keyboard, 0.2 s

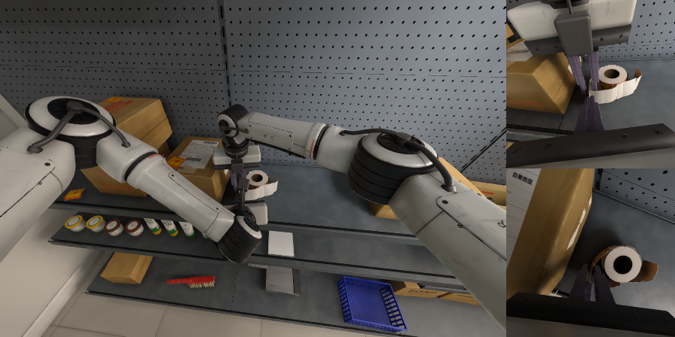R -47 434 394, -1 100 9, 99 0 10, 16. L -44 437 353, -8 57 81, 99 0 10, 0. Base. Head 5 41. Camera 1371, 0 66 75, 100 0 0

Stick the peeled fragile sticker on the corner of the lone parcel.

L> a1 r2 s16
